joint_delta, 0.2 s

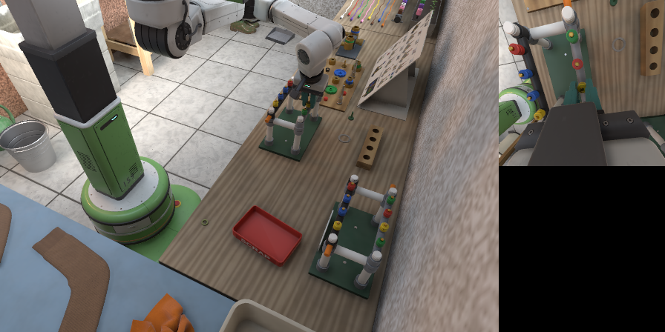R joints -89 83 93 116 -68 -99 -116, 658 258 176, 0 29 -96, 100 0 0, 17. Torso joints 504. Base. Camera 864 -631 837, -29 61 -74, 90 43 1

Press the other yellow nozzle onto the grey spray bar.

R499501495501495497501483 B500500500
